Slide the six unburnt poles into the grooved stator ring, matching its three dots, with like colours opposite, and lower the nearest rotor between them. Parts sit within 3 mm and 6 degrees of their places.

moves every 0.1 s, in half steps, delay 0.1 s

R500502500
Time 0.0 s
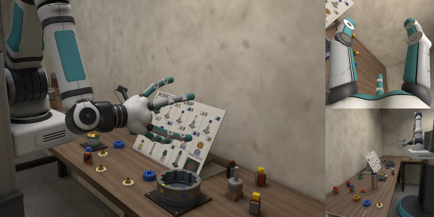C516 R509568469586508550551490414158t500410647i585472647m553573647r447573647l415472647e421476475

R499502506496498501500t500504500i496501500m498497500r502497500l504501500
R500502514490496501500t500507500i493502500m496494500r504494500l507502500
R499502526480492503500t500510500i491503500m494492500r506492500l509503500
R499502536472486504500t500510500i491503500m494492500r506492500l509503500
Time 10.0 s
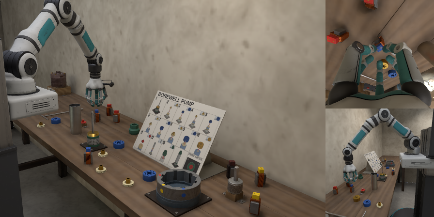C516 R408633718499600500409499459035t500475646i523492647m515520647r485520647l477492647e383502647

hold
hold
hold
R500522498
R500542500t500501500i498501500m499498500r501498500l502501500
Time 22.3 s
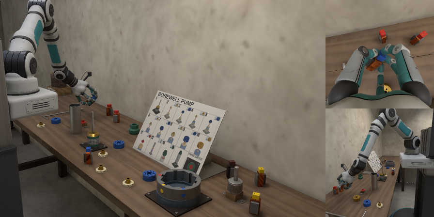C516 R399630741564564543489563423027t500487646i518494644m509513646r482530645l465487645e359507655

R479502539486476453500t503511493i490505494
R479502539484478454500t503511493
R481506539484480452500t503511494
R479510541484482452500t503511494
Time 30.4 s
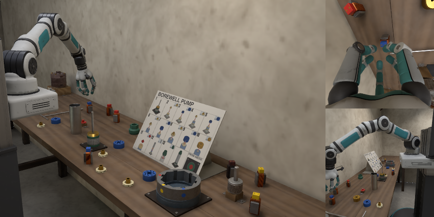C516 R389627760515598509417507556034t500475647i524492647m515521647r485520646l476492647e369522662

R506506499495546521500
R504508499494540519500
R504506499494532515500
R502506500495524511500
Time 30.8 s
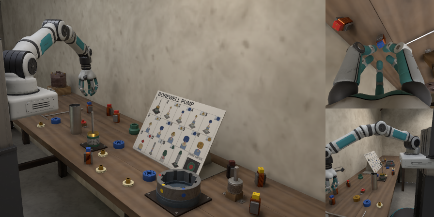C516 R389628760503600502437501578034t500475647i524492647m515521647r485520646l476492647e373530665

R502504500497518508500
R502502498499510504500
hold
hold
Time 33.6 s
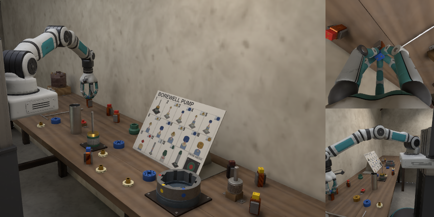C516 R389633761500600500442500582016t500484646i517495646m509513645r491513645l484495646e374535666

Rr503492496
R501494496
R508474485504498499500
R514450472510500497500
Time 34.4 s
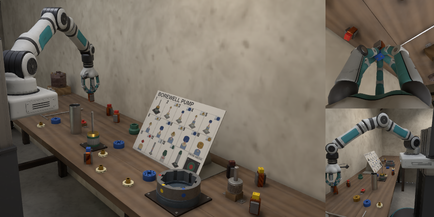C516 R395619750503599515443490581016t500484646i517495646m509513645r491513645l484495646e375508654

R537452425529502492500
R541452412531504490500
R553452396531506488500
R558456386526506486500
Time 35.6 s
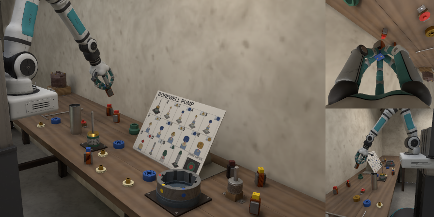C516 R432599683528587540451477584016t500484646i517495646m509513645r491513646l484495646e373472600

R569498378491510491500m499493497r501492496l512502493
R569500380489512493500
R569504378489512493500
R567506378489512491500
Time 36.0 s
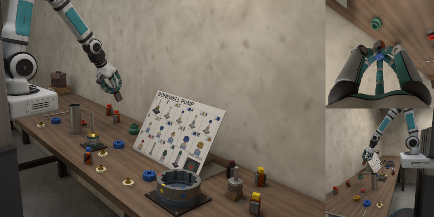C516 R446599658536588532457485589016t500484646i517495646m509513645r491513645l484495646e371470592

R567506378487512492500
R569508378487510494500
R569510378487510494500
R569512376487512494500
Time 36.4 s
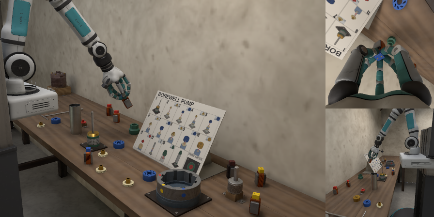C516 R460600633543588522463495593016t500484646i517495646m509513645r491513645l484495646e372470588

R569514376485512496500
R569514376485512496500
R569514376485512496500
R567516376488510498500
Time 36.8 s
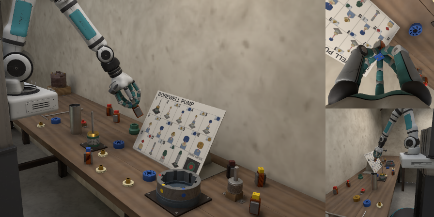C516 R473603607547588510471505595016t500484646i517495646m509513645r491513645l484495646e379471586

R566516374488510500500m500493498r500492497
R566518374488512500500
R566518374488512502500
R567520376491510505500
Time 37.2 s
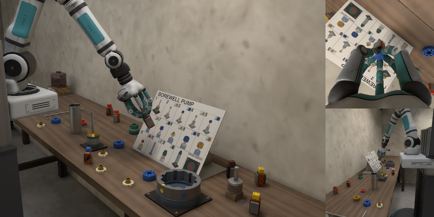C516 R487606581547588500478512597016t500484646i517495646m509513646r491513646l484495646e391475582

R567520376491510511500t500509495i487502493m500493497
R567520376494508519500
R567520376498508529500
R563518381500508534500
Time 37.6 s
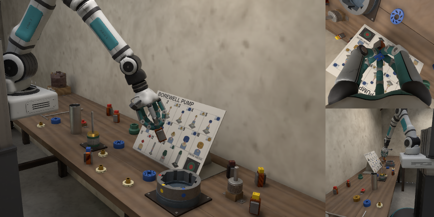C516 R500610555534594495482512598016t500484646i517495646m509513646r491513646l484495646e406483573

R558518390503506536500
R553516398505504536500
R548518405504502532500
R543518414505502526500
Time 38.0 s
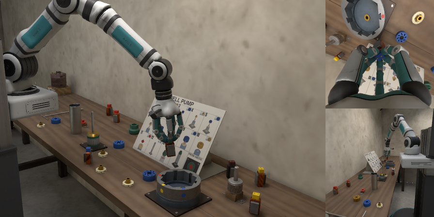C516 R511614533508600497483504598016t500484646i517495646m509513646r491513646l484495646e423499561

R532518433504502516500
R522518455501500508500
R513520476500500502500
R505520489
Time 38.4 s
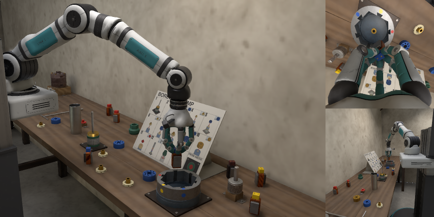C516 R517619522499600500483500599016t500484646i517495646m509513646r491513646l484495646e431512555

R499510496
hold
hold
hold
hold
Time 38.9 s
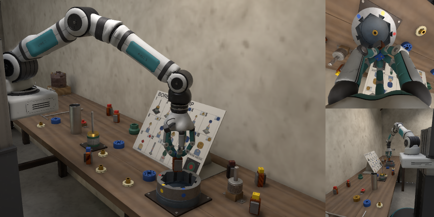C516 R517620521500600499483501599016t500484646i517495646m509513646r491513646l484495646e431513554

hold
R499500504m500494498r500492497l513501493
hold
R498498502
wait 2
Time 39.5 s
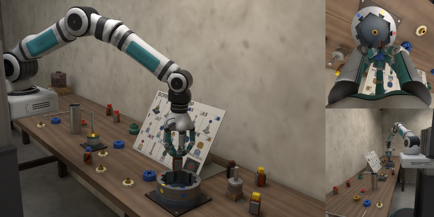C516 R517620522500600499483501599016t500484646i517495646m510513646r490513646l484495646e431513555

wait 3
R495504509502500502500
R494508515504498501500
R496508513504498501500
hold
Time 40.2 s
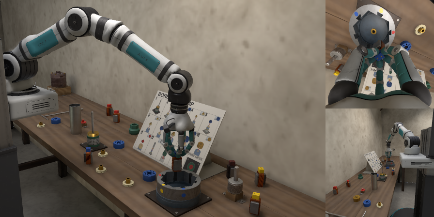C516 R516621524499600501482498598016t500484646i517495646m510513646r490513646l484495646e431513555

hold
R498498500
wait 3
Ri486501493m500493497r500493497
hold
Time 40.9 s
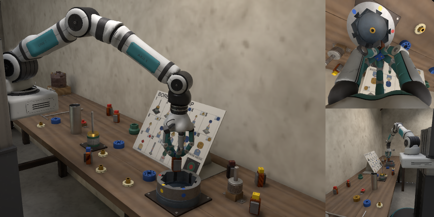C516 R516621524499600502482498598016t500484646i517495646m510513646r490513646l484495646e431513555

hold
R498504500500500498500
R498508500500502498500
R498512500
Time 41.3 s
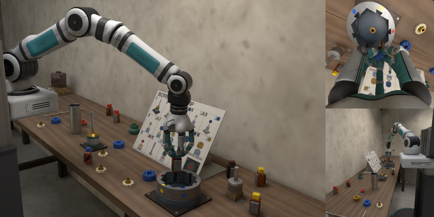C516 R516622524500600502483498598016t500484646i517494646m509513646r490513646l484495646e431513555

R500516502
R500518502
R498516500
R496516501
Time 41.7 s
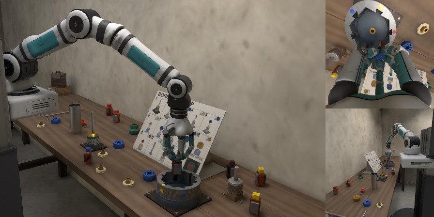C516 R516626524500600502483498599016t500484646i517494646m509513646r490513646l484495646e432515554

R498516500
hold
R500502500
hold
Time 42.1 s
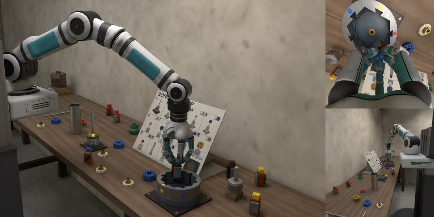C516 R516628524500600502483498599016t500484646i517494646m509513646r490513646l484495646e433516554

hold
R498508500
R498520500
R498528500
R498530500
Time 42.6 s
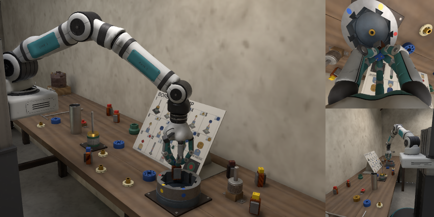C516 R516631524500600502483498599016t500484646i517494646m509513646r490513646l484495646e434518554

R498526500
R498520500
R498510502
hold
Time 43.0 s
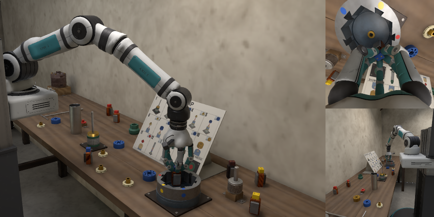C516 R516636524500600502483498599016t500484646i517494646m509513646r491513646l484495646e435521553

hold
hold
Rt500505498i493501497m500497499r500497499l506500497
R498500500t500500501i499500500m500499500r500499500l501500500
Rt500499500i501500500m500501500r500501500l499500500
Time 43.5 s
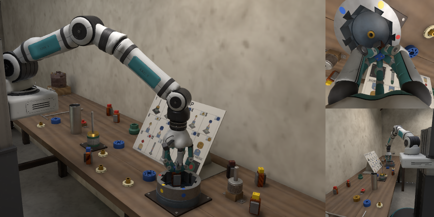C516 R516636524500600502483498599017t500483647i517494646m509513646r490513646l483494646e435520553

Rm501501500r499501500
Rt500500499i501500499l500500499
Rt500499500m502501500r499501500l499500500
Rt500496500i504498500m503503500r497503500l496499500
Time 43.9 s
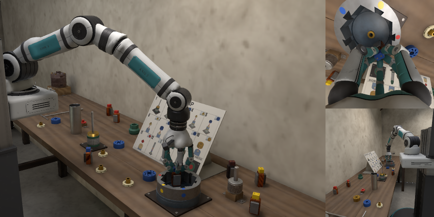C516 R516636524500600502483498599020t500481647i519494646m510514646r490514646l482494646e435520553

R498494502t500498499i501499500m501501500r499501500l499499500
R499478504t500496499i504499500m503504500r497504500l496498500
R495462509500500498500t500496500i503499500l497499500
R489460524499500494500m502504500r497504500
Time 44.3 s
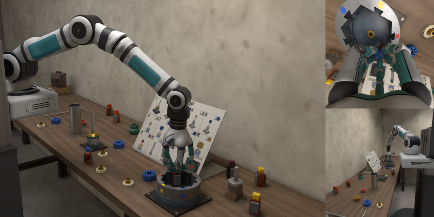C516 R516633525500600502483498599027t500477646i522493646m513517646r488517646l479493646e433517554

R483464541497498490500m502502501r498502501
R476468564496498482500i501500501
R469470585492496473500l499500500
R462470598491494465500m500501500
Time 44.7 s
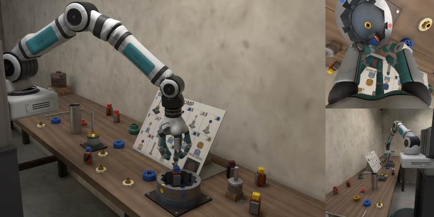C516 R513625535510599499482503598034t500475646i524492646m515520647r485520647l477492646e425501562

R459470606493492461500
R454468615495490462500
R453468621496488466500
R453470623499488476500
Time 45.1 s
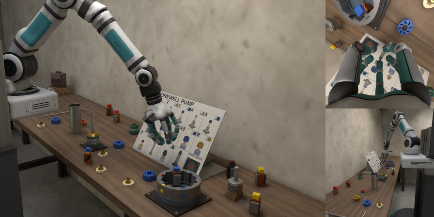C516 R505618558537593495478514597034t500475646i524492647m515521647r485520647l476492646e410485574

R453472623502486484500
R456472625505484491500
R456474625506484497500
R456476627506484499500
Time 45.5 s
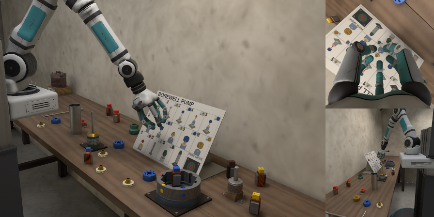C516 R497612581547588500471516594034t500475646i524492647m515521647r485520647l476492646e401479581

R454478627506482499500
R454482627508482501500
R454484627508484501500
R452488627508484501500
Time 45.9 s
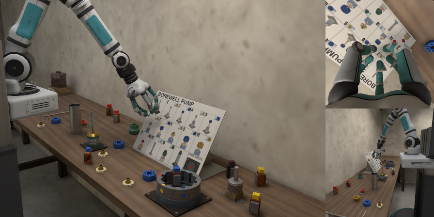C516 R487607608548587509460512591034t500475646i524492647m515521647r485520647l476492646e392475588

R450492628508482503500
R448498628508482503500
R448502628508482503500
R446506628507482505500
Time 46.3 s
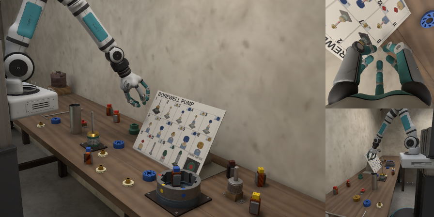C516 R475604638545587521448506585034t500475646i524492647m515521647r485520647l476492646e386474596

R446510628507482505500
R446516626507484505500
R446520624507484505500
R444524624505482505500
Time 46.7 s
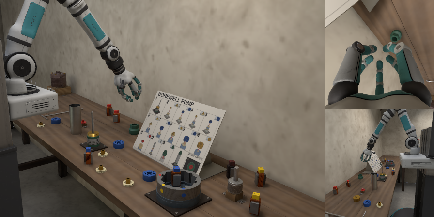C516 R464606664539587530438501578034t500475646i524492647m515521647r485520647l476492646e387476605

R442526625505482505500
R441530623504484503500
R441532621504484503500
R443534620504484503500
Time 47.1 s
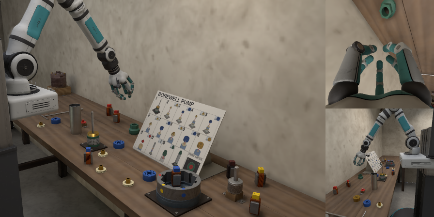C516 R452611690533587537429497570034t500475646i524492647m515521647r485520647l476492646e388482617

R443536618502484504500
R441538619495484507500
R441538619485486510500
R442536614477488513500
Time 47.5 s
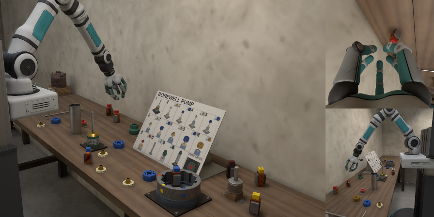C516 R439619716525589538421496562034t500475646i524492647m515521647r485520647l476492646e388492633

R447536608472490516500
R454532597470492516500
R459530586472494514500
R463526573477496511500
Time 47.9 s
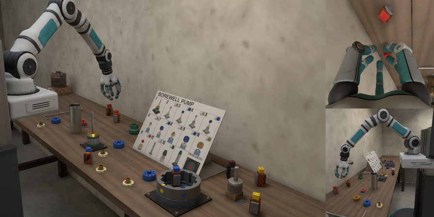C516 R428626738513597519418500557034t500475646i524492647m515521647r485520647l476492646e388510651

R468524563483498508500
R476520548489498506500
R486518532
R492514517500500502500
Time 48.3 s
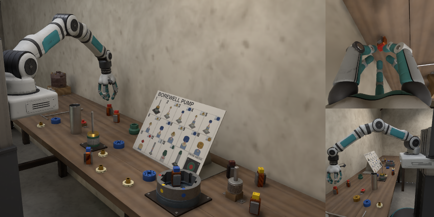C516 R422631750507599507417502555034t500475646i524492647m515521647r485520647l476492646e387525659

hold
R500500498500500500500
hold
hold
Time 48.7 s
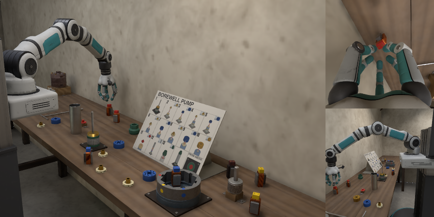C516 R421633751507600507417502555034t500475646i524492647m515521647r485520647l476492646e387527660

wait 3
R501500496
hold
R501500496
hold
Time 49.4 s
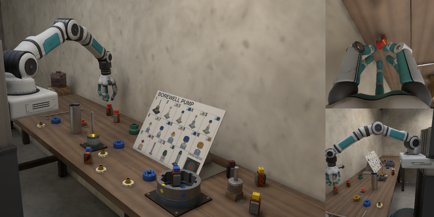C516 R421632751507600507417502555034t500475646i524492647m515521647r485520647l476492646e387526660

hold
R503520492502506500500
R504538487502510502500t500502500i498501500m499499500r501499500l501500501
R505548489t500505500i494502500m497496500r503496500l504501501
R501544494t500508500m495493500r503496500l507502500
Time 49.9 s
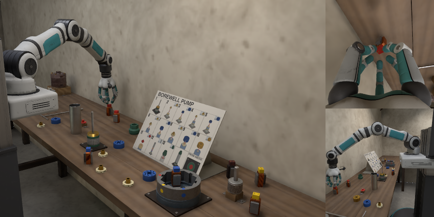C516 R422639750506600507419501559031t500477647i522493647m514520647r486519647l477493647e388529660

R500528498t500505500i494502500m497496500r503496500
R500508498t500505500i494502500m497495500r504496500l506502500
Rt500504500i499500500m497496500r504496500l505502500
Rt500502499i496501498m497496498r503497498l504501498
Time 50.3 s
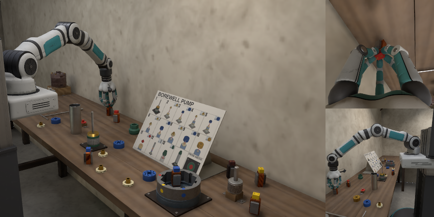C516 R422642750506600507419501559019t500483647i518494648m510515648r490515648l482495648e388530661

Rt500505496i491503494m495493494r504493494l509502494
R500500498t500507495i487504492m494490492r506490493l512503492
R500488498i488504493m495490494r505491494
R500472498r504492495
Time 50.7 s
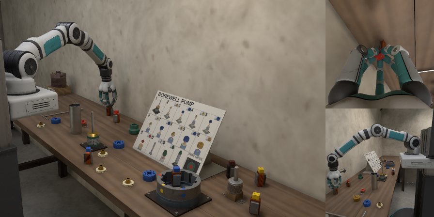C516 R422642750506600507419501559016t500484646i517495646m508514645r491513645l483495646e388530661

R500456498m497491496r503492496
R502450498
R502466498
hold
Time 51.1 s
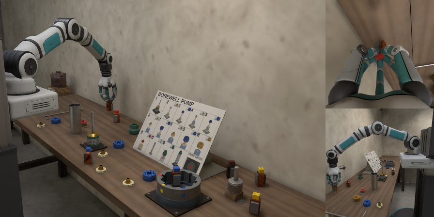C516 R422633750507599508419501559016t500484646i517495646m508514646r491514645l484495646e387525659

hold
hold
R504472483506502497500m498490495r502492496
R510448466512504496500
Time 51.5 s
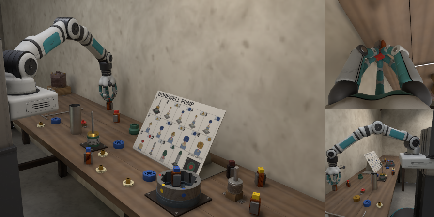C516 R422632749507599509419501559016t500484646i517495646m508513646r491514645l484495646e387522658

R519432447519508493500
R524438434523512493500
R528440420529518492500
R533444409533522492500
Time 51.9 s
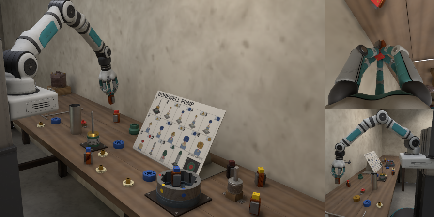C516 R427618736514596525425494566016t500484646i517494646m509513646r491513645l484495646e386500644

R537450398533528492500
R540454386532536496500t500508496m499490495r501492496
R544460375529542502500
R548466371521546507500
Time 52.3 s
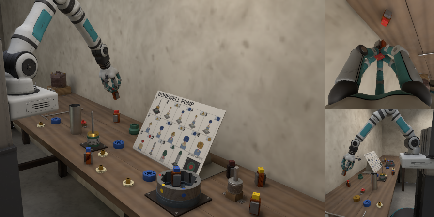C516 R436608714525587542443478579016t500484646i517494646m509513646r491513645l484495646e384483624

R548472371513548510500
R548478373508548513500
R550482371506548513500
R552488370506548511500r500492496l512502493
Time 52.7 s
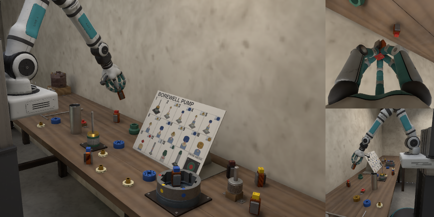C516 R447603686532586539476468591016t500484646i517494646m509513646r491513645l484495646e381476608

R551490368506550511500
R551494368505550509500
R551496368505550507500
R551500368507550507500
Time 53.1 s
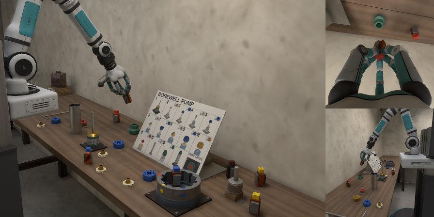C516 R457601659539587531512462592016t500484646i517494646m509513645r491513645l484494646e378472597

R551502368507550507500m500490496r500492498
R551504368507550505500
R551508366507550505500
R553508366507550505500
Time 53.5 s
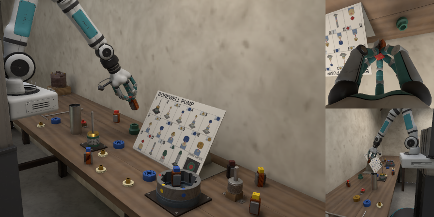C516 R467602631544587521545458579016t500484646i517494646m509513646r491513646l484494646e378471590

R553508366507550505500
R551510366506550503500
R551512366506550503500
R551514366508552503500
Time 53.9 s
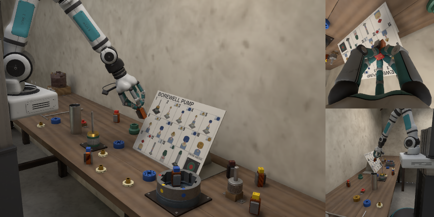C516 R478603604547588509571456554016t500484646i517494646m509513646r491513646l484494646e383472586

R551514366508552501500
R551516366506550501500
R551516366506550503500
R551516366507550507500i487504493r499492496
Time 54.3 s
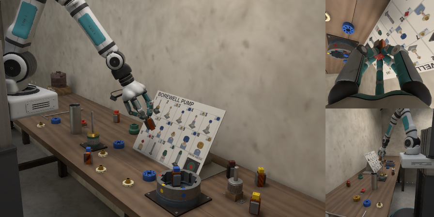C516 R488606576547588497586455522016t500484646i517494646m509513646r491513646l484494646e392475580

R549514367508550513500
R549514369507548521500
R550514372508544529500
R549514379507538537500
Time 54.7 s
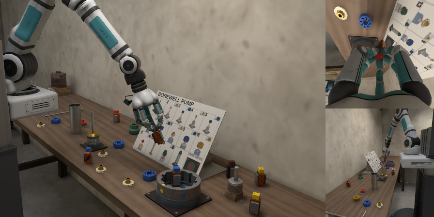C516 R497609551534593490593465492016t500484646i517494646m509513646r490513645l484494646e401480574

R544514385507532539500
R541514394507526537500
R536514403506518531500
R528516422505510522500
